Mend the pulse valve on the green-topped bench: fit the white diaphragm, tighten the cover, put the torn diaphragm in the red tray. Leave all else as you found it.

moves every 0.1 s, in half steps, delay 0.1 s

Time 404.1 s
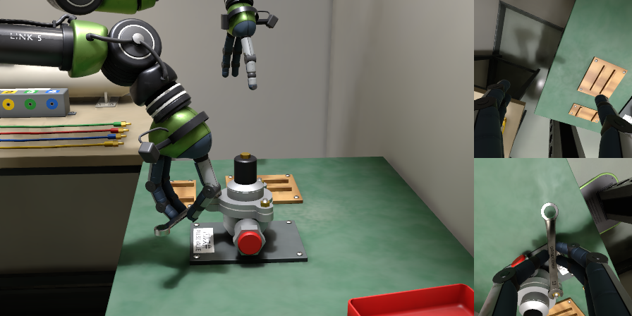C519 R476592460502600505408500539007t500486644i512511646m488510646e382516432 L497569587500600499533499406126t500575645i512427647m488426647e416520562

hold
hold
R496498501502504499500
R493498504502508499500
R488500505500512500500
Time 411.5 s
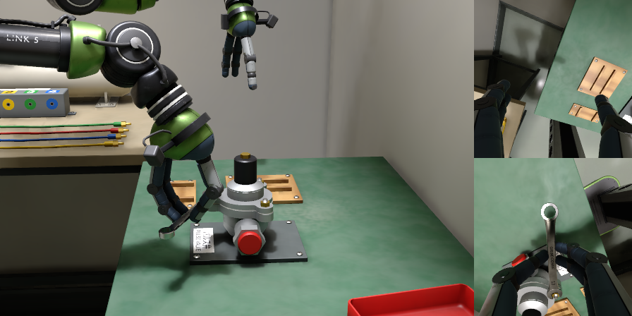C519 R477593459502600506406500533007t500486644i512511646m488509646e381515433 L497569587500600499533499406126t500575645i512427647m488426647e416520562

hold
hold
hold
R493500504501504502500
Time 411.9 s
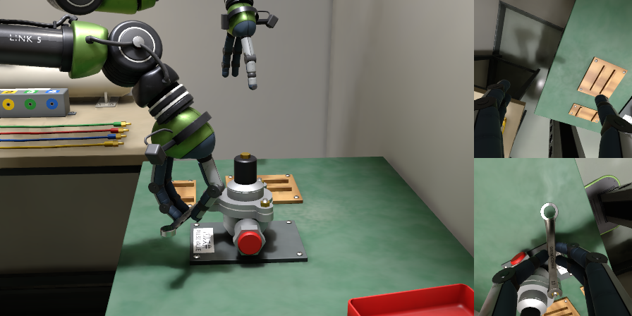C519 R477593460502600506406500533007t500486644i512511646m488509646e381516433 L497568587500600499533499405126t500575645i512427647m488426647e416520562

R487502506501510502500
R484502509500514500500
R481500511500516500500
R475500514500522500500
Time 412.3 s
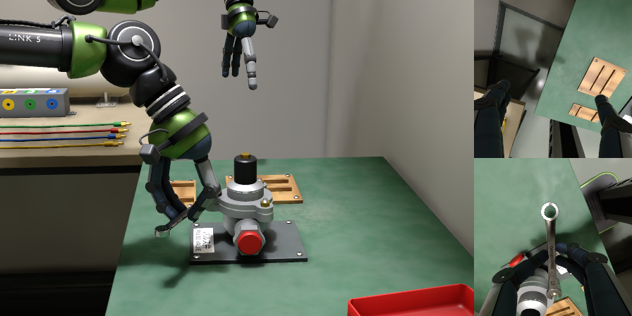C519 R476593461502600506408500539007t500485645i512510646m488509646e381515431 L497569587500600499533500405126t500575645i512427647m488426647e416520562

R470500518500530500500m500484491
R467500523500538500500
R467500526500540500500t500525488m500485492
R470500529500542500500t500526487
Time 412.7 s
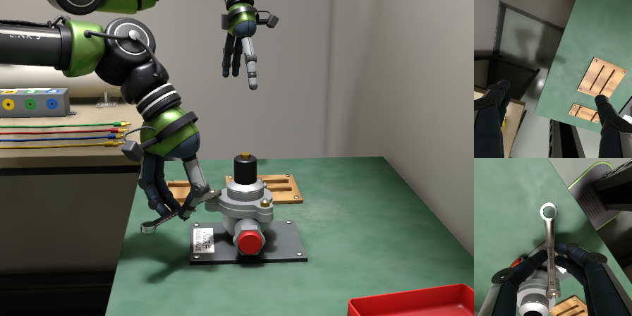C519 R472593464503600505418500557007t500484645i512509646m488508645e383515427 L497568587500600500533500405126t500575645i512427647m488426647e416520561

R471500531500540500500i500485493m500484492
R472500532500540500500t500527486
R475500535500540500500
R476500537501540502500
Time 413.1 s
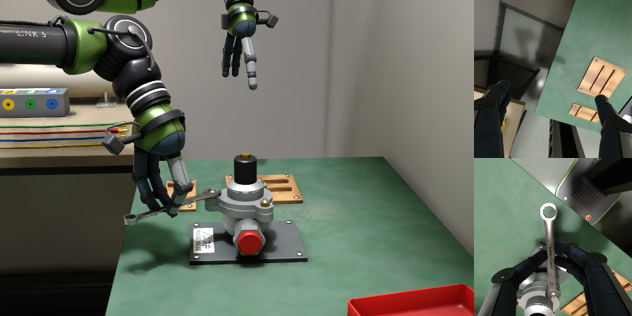C519 R468593467505600504433501575007t500484645i512509645m488508645e389516425 L497568586500600500533500405126t500575645i512427647m488426647e416520561

R479498537501540502500
R482498534501534502500
R487498530500526500500
R490498525500516500500
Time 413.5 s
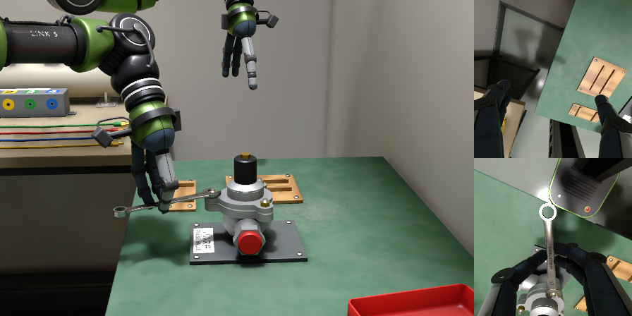C519 R465593471506600503450501587007t500484645i512509645m488507645e393518426 L497568586500600500533500405126t500575645i512427647m488426647e416520561

hold
hold
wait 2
R495500515503502500500t500529485m500486493
R494500518503506500500
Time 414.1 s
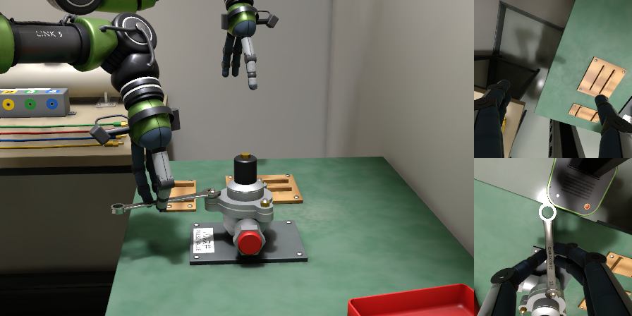C519 R465593472506600502454501589007t500483645i512508645m488507645e395518427 L497568586500600500533500405126t500575645i512427647m488426647e416520561

R493500522503510500500
R493498522501514502500i500483491m500483491
R493498525501514502500
R494498527500514500500
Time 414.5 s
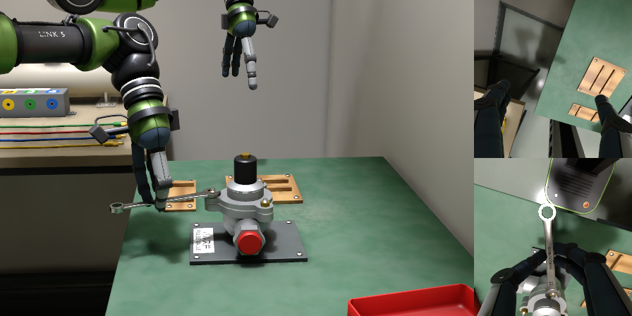C519 R464593474506600502460501592007t500483645i512508645m488507645e396519428 L497568586500600500533500405126t500575645i512427647m488426647e416520561

R494498527502514499500i500484492
R494498527503516500500
R495498528503516500500i500484492
R495498528503516500500
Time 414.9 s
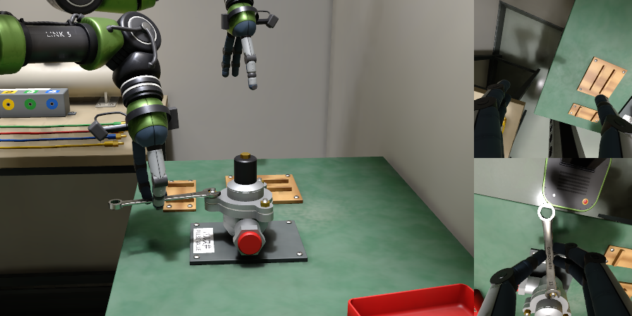C519 R464593476506600501469501595007t500482645i512507645m488506645e398519430 L497568586500600500533500405126t500575645i512427647m488426647e416520561

R495498528501514502500
R498498528501514502500
R498498528503514500500
R498496528502514499500
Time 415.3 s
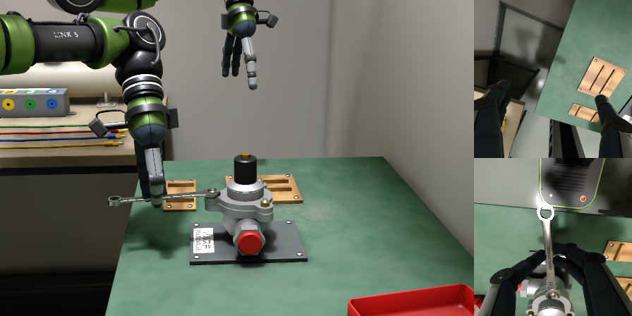C519 R463593478506600500477501597007t500482645i512507645m488506645e401520432 L497568586500600500533500405126t500575645i512427647m488426647e416520561

R498496525502510499500
hold
hold
hold
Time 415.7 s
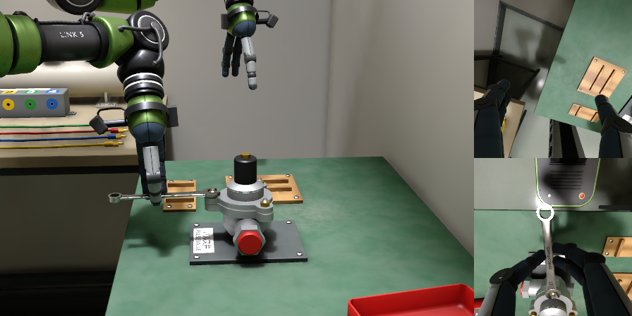C519 R463593479506600499483502599007t500482645i512506644m488505645e402520433 L497568586500600500533500405126t500575645i512427647m488426647e416520562

R501498510503496500500
R500498503503494500500
R500498497503492500500
R501498492503490500500
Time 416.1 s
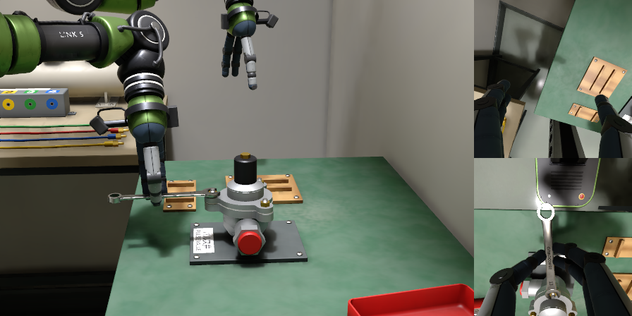C519 R463593479506600500481501598007t500482645i512507645m488506645e401520432 L497568587500600500533500406126t500575645i512427647m488426647e416520562

R501498486502488499500
R502498485502488499500i500482491m500483491
R501498486
Rt500526487i500480490m500480490
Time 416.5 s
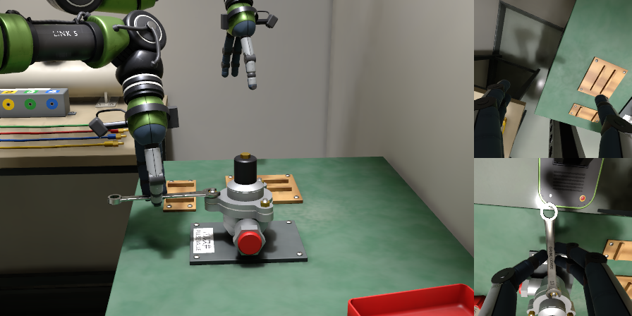C519 R464593477506600501475500597007t500485645i512509646m488508645e399519431 L497569587500600499533499406126t500575645i512427647m488426647e416520562

R496498495500498500500
R493498495500498500500
R488496495
R482496492t500525488
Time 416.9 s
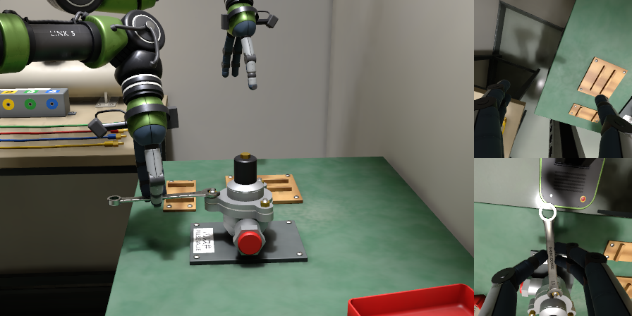C519 R463592476506600502474500597007t500485645i512509646m488509646e398519430 L497569587500600499533499406126t500575645i512427647m488426647e416520562

R475496487
R471496485
R473492484
R477484488
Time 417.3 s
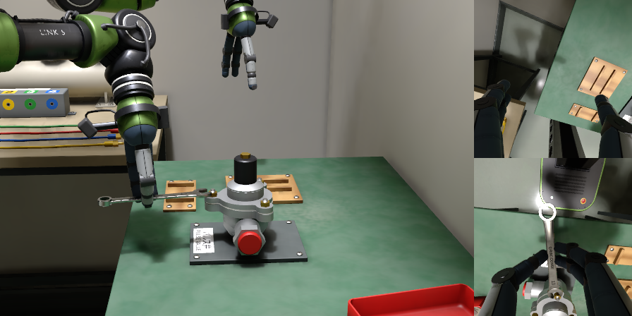C519 R459592474506600502474500597007t500485645i512509646m488509646e396518426 L497569587500600499533499406126t500575645i512427647m488426647e416520562

R484474490t500524489i500481490m500480490
R489466496503502497500
R493472514514514483500
R495484536526530466500
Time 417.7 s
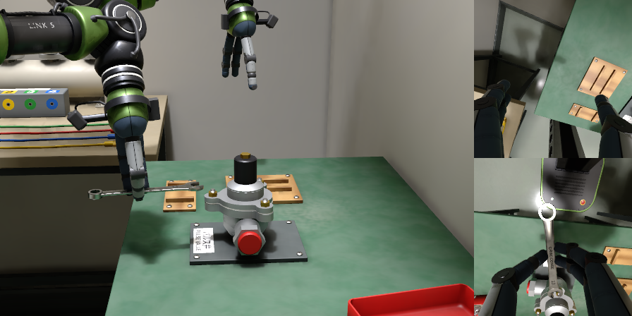C519 R457587473509600504476498597007t500485645i512509645m488509646e394517423 L497569587500600499533499406126t500575645i512427647m488426647e416520562

R497494564536550466500
R501496584543564476500
R506494598548572488500
R509496601548574498500
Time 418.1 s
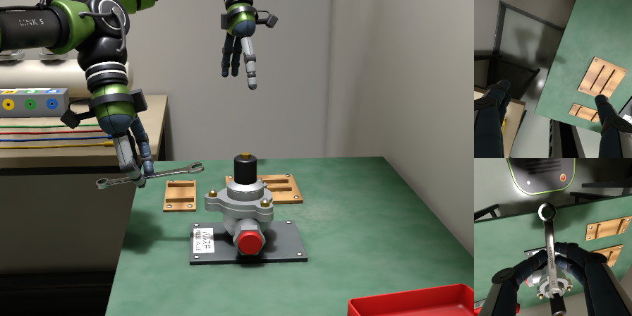C519 R458586486529594520507477597007t500485645i512509645m488509646e396517421 L497568587500600499533499406126t500575645i512427647m488426647e416520562

R514496599542574509500
R526496594534572518500
R544496587534572521500
R558498579534572518500
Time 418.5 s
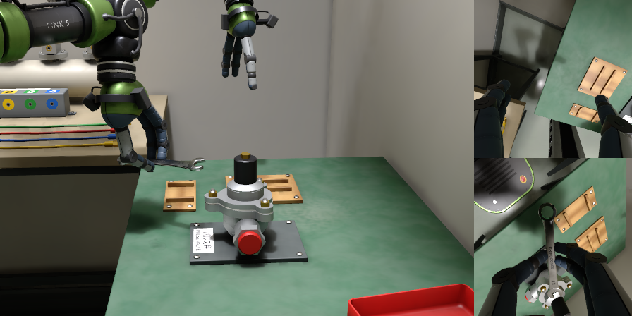C519 R462586503532591527548459578007t500485645i512509645m488509646e402520432 L497569587500600499533499406126t500575645i512427647m488426647e416520562

R570498574527572522500t500523489m500480489
R577498571518572527500
R582496567515570529500
R584498560514572528500
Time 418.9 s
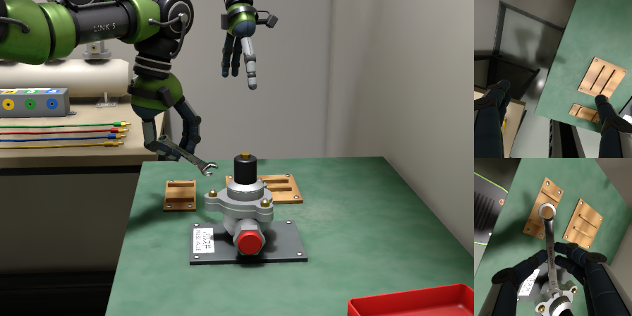C519 R474586516531592525581461544007t500485645i512509645m488508645e413521446 L497569587500600499533499406126t500575645i512427647m488426647e416520562

R589496544509572529500
R596496528500574534500
R604496516495576536500
R606496509490576538500
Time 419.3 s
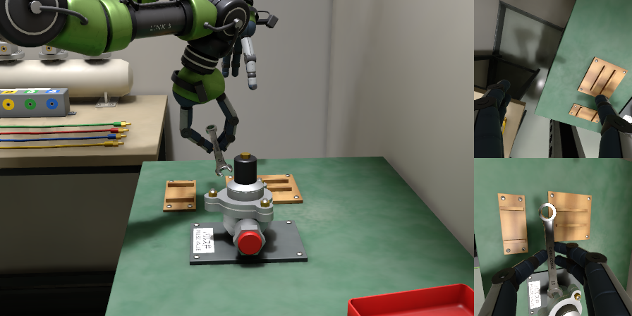C519 R490586523522596515597477503007t500485645i512509645m488508645e429518460 L497569587500600499533499406126t500575645i512427647m488426647e416520562

R606498503488576535500
R604498497486578533500
R599500483484578533500
R593502464484578530500
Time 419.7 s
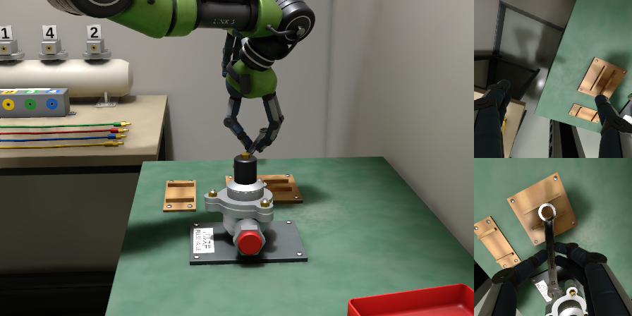C519 R508586523505600500592496460007t500485645i512509645m488508645e451509470 L497569587500600499533499406126t500575645i512427647m488426647e416520561

R587506448489578520500
R582510436495578510500
R578510432498580501500i500480489m500479488
R576510432500576500500
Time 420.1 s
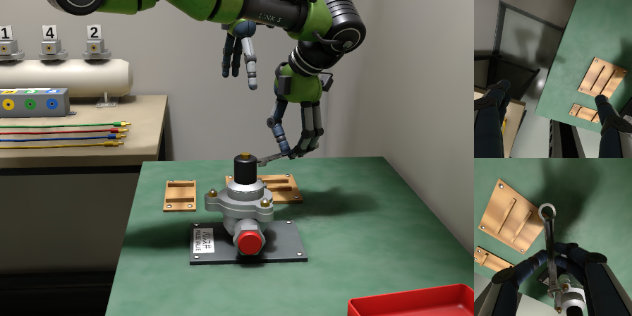C519 R523588514494600496564501423007t500485645i512509645m488508645e464502469 L497569587500600499533499405126t500575645i512427647m488426647e416520561

R558514442499562498500
R539520456499544498500
R516522473500524497500
R504518486
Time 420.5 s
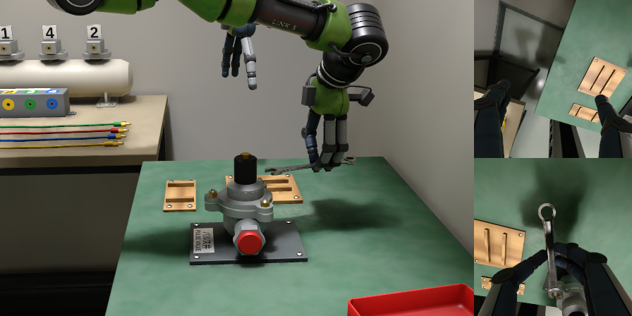C519 R532591506493600497538500407007t500484645i512509645m488508645e467500464 L497569587500600499533499406126t500575645i512427647m488426647e416520561

hold
R495504497
R496498498500500500500
hold
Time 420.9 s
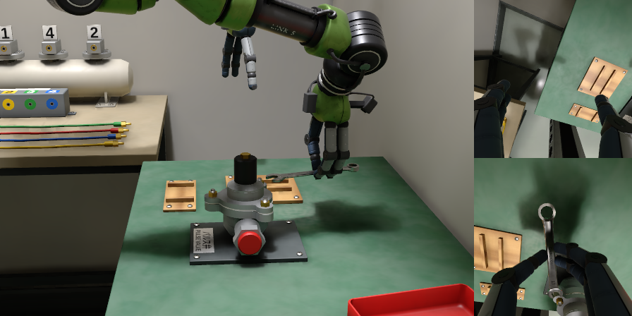C519 R531593505493600498537500407007t500484645i512509645m488508645e467501464 L497569587500600499533499406126t500575645i512427647m488426647e416520561

hold
hold
hold
R497498497
R496496495
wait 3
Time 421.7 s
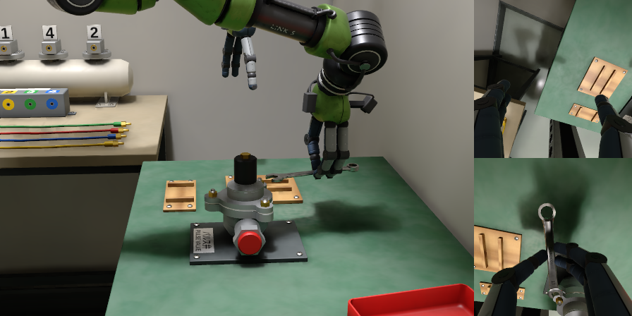C519 R531593505493600498537500407007t500484645i512509645m488508645e467501464 L497569587500600499533499406126t500575645i512427647m488426647e416520561

hold
R494498500500498500500
R490498501500494500500
R486496502500492500500
R486496502500490500500
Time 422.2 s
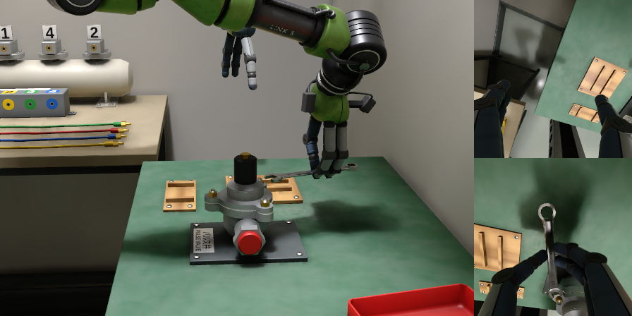C519 R530593505493600497539500408007t500484645i512509645m488508645e466501464 L497569587500600499533499406126t500575645i512427647m488426647e416520561

R486496502500490500500
R487498501500490500500
R487498498
R489498496t500523490i500480489m500478488
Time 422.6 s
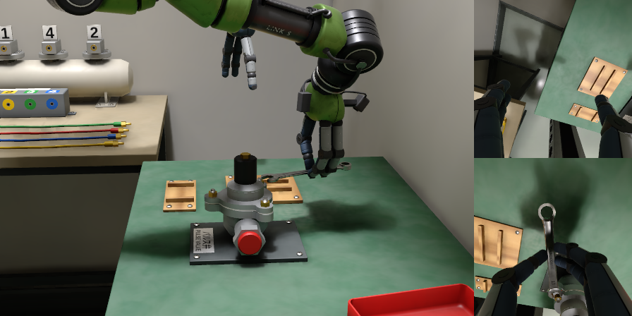C519 R528592505494600497544500410007t500484645i512509645m488508645e465502464 L497569587500600499533499406126t500575645i512427647m488426647e416520561

R490496495
R492496494
R492498494
R493498495
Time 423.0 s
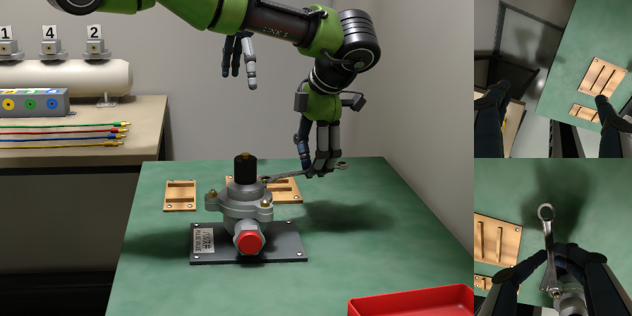C519 R527592505493600497544500410007t500484645i512508645m488508645e463504463 L497569587500600499533499406126t500575645i512427647m488426647e416520561

R493498495
R493498495
R490498495t500523490i500482490m500480488
R490498495
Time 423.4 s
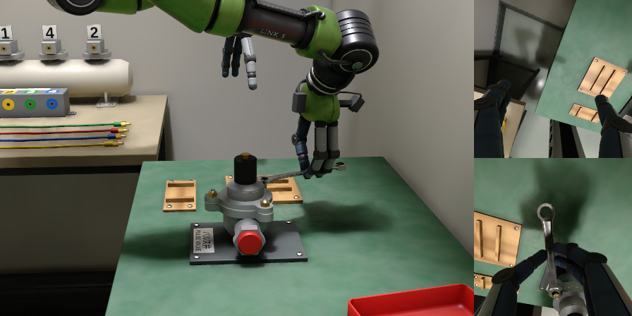C519 R526592504493600497544500410007t500484645i512508645m488508645e462505463 L497569587500600499533499406126t500575645i512427647m488426647e416520561

R489498494
R488498492
R485500492
R485500492
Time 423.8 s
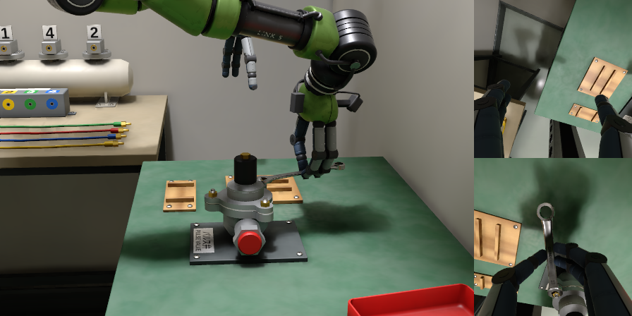C519 R526592504494600497544500410007t500484645i512508644m488507645e460506462 L497569587500600499533499406126t500575645i512427647m488426647e416520561

hold
hold
hold
hold
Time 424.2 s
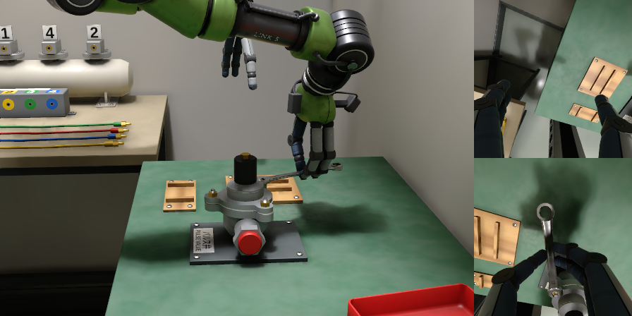C519 R525592503494600497544500410007t500484645i512508644m488508645e459507461 L497569587500600499533499406126t500575645i512427647m488426647e416520561

R496500493500504500500
R498502489500510500500
R500502484500514500500
R500500482500516500500t500524489m500479489
R502500475500524500500
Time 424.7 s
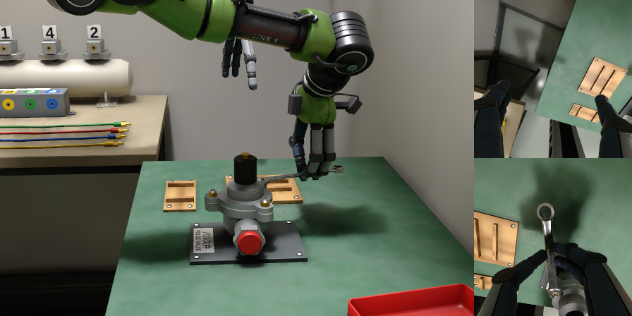C519 R525593502494600498539500408007t500483646i512508644m488507645e458507460 L497569587500600499533499406126t500575645i512427647m488426647e416520561

R502500469500532500500
R503500463500538500500
R500498460500542500500
R499498459498544501500
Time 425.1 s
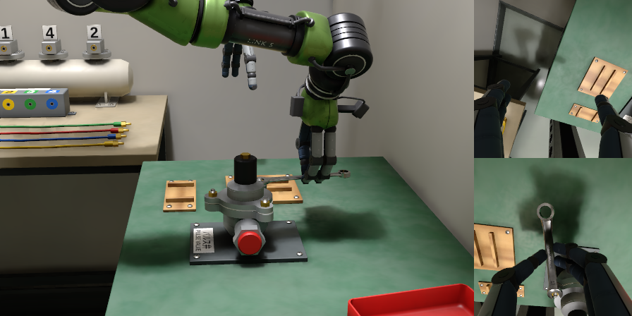C519 R526593498493600499522501403007t500483646i512508644m488507645e454510457 L497569587500600499533499406126t500575645i512427647m488426647e416520561

R496500459498544501500
R493500458498542501500
R490500458500542500500
R487500458500542500500
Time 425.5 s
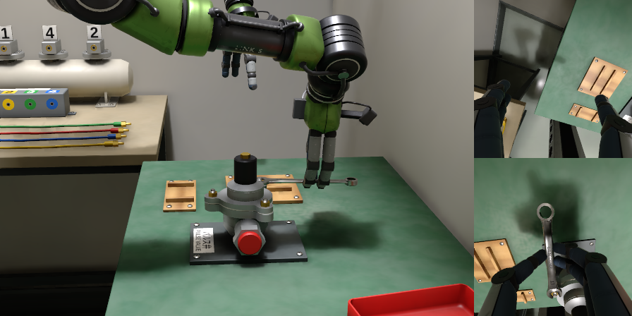C519 R527593492493600501497500400007t500483646i512507644m488507645e448513453 L497569587500600499533499406126t500575645i512427647m488426647e416520561

R485500458499544498500
R481500460497544500500
R479500460498544501500t500526488i500484492m500482489
R476500460498542501500
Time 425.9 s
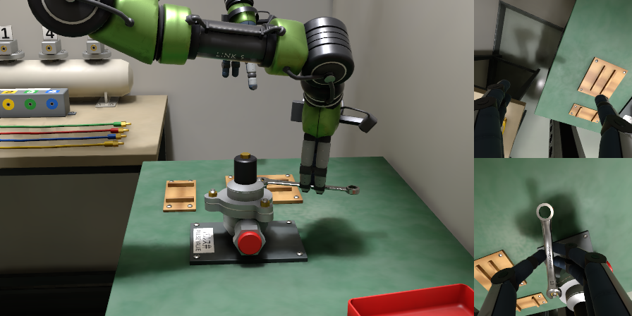C519 R525593486494600502473500404007t500482646i512507644m488506644e440517450 L497569587500600499533499406126t500575645i512427647m488426647e416520561

R474502461498542501500
R470502462498542501500
R470502465498542501500
R470502468498536501500t500529487m500484492
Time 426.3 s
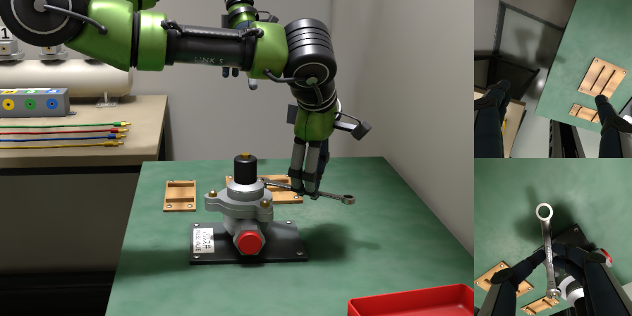C519 R523593481494600504450500413004t500482646i512503643m488503642e432519448 L497569587500600499533499406126t500575645i512427647m488426647e416520561

R474502473498528501500t500526488i500488494m500486492
R479502481498516501500t500522488i500490495m500490495
R484504488498508501500t500520490i500499500m500497499
R488504489t500517491i500501501m500501501
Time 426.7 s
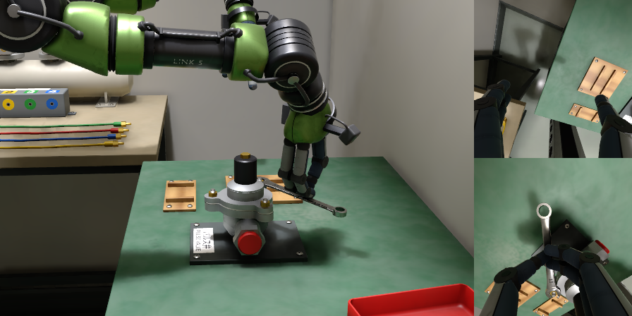C519 R520593478495600505437501422000t500489644i512496640m488496639e428520447 L497569587500600499533499406126t500575645i512427647m488426647e416520561

Rt500514494i500503502m500502502
Rt500512495i500504502m500503502
Rt500511495i500504502m500503502
R497498497500500500500t500511495m500503501
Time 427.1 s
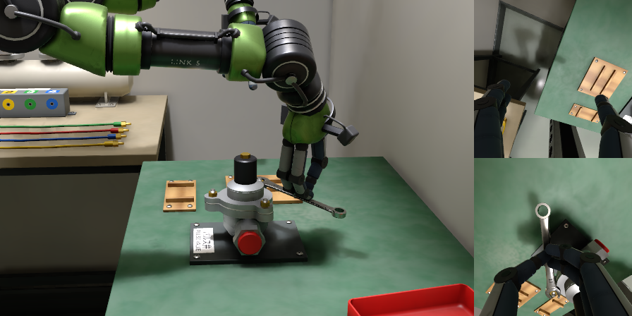C519 R520593478495600505437501422000t500488644i512499641m488498641e428520447 L497569587500600499533499406126t500575645i512427647m488426647e416520561

hold
hold
hold
hold
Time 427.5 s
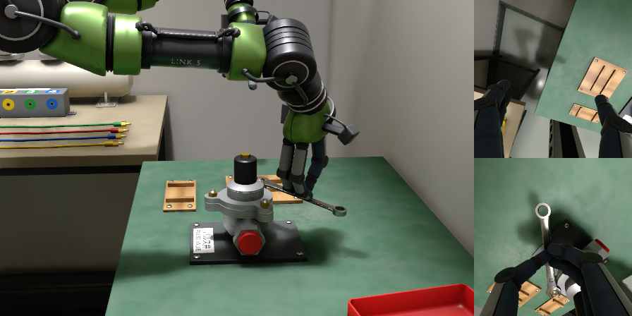C519 R521592479495600505437501422000t500489644i512501642m488500642e428520447 L497569587500600499533499405126t500575645i512427647m488426647e416520561

L506500471500506500500
L515504442500512500500
L528508401500520500500
L537510375502524499500
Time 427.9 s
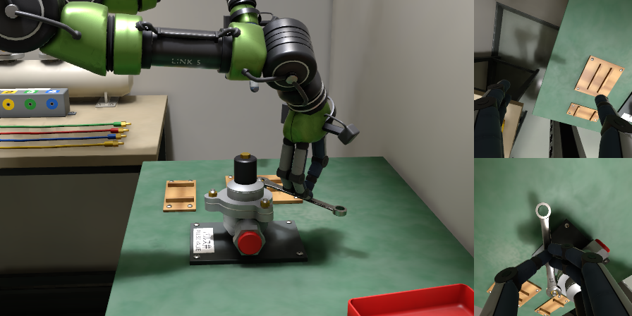C519 R521592479495600505437501422000t500490644i512501642m488500642e428520447 L499569579500600499527499404126t500575645i512427647m488426647e416520560

L544512358502528499500
L544512353500530500500
L546512352499530498500
L546514352499530498500
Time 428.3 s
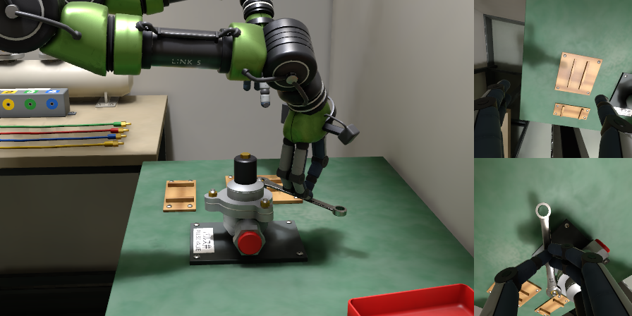C519 R521592479495600505437501422000t500490644i512501642m488500642e428520447 L508572556499600500511500401126t500575645i512427647m488426647e421520558

L544514353499530498500
L543514351499530498500
L545512350499530498500
L543514354499528498500
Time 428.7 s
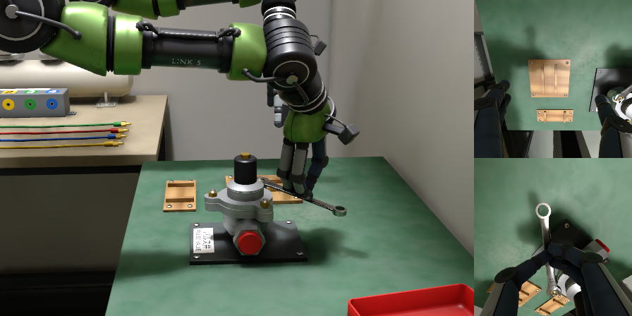C519 R521592479495600505437501422000t500490644i512501642m488500642e428520447 L516575531500600501493501400126t500575645i512427647m488426647e431517553

L534526378499524498500
L521542408499518498500
L505556442
L495562470
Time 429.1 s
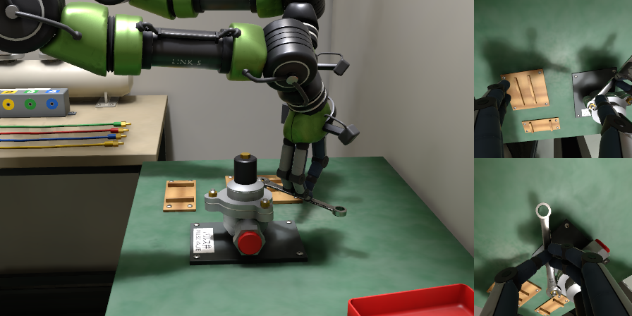C519 R521592479495600505437501422000t500490644i512501642m488500642e428520447 L521581513500600501481501402126t500575645i512427647m488426647e440514547

L493556485
L493546492
L493534495
L495528497
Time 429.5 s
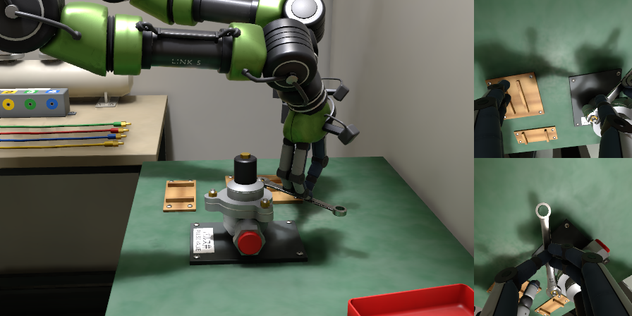C519 R521592479495600505437501422000t500490644i512501642m488500642e428520447 L521590511500600500481500402126t500575645i512427647m488426647e442513546

L495522497
L497518497
hold
hold
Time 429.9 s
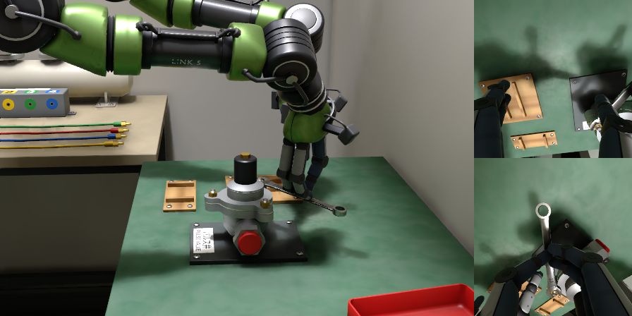C519 R521592479495600505437501422000t500490644i512501642m488500642e428520447 L520594511500600500481500402126t500575645i512427647m488426647e442513546

hold
L497498500
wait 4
L496498498
hold
hold
hold
L493498495
L491500492
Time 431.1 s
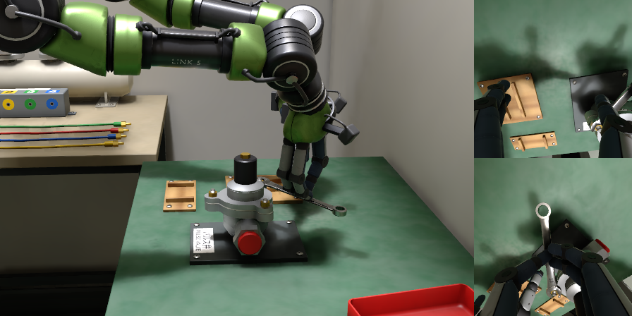C519 R521592479495600505437501422000t500490644i512501642m488500642e428520447 L520594511500600500481500402126t500575645i512427647m488426647e442513546

L489500491
L491498489
L491498489
L492498491
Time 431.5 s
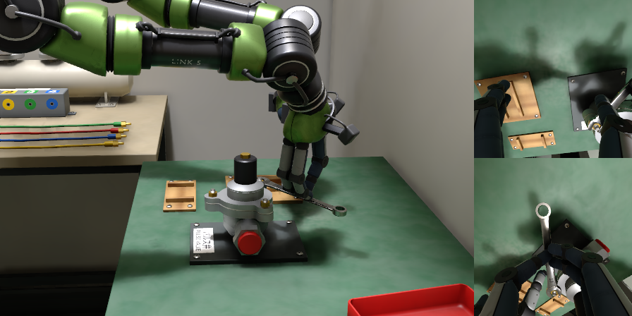C519 R521592479495600505437501422000t500490644i512501642m488500642e428520447 L519594509500600500481500402126t500575646i512427647m488426647e441513546

L491498492
L491498492
L491500492
hold
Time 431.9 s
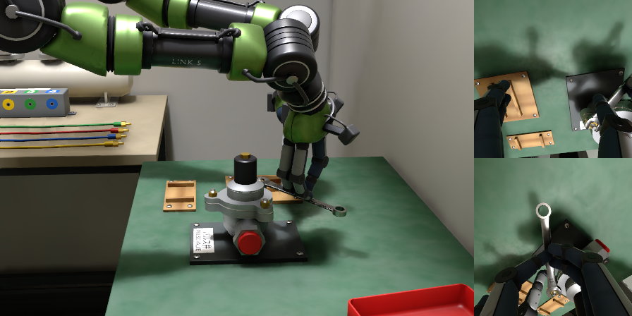C519 R521592479495600505437501422000t500490643i512501642m488500642e428520447 L519594509501600500481500402126t500572647i512427647m488426647e440514546

L490500495t500505498
hold
Lt500506497
Lt500507497
hold
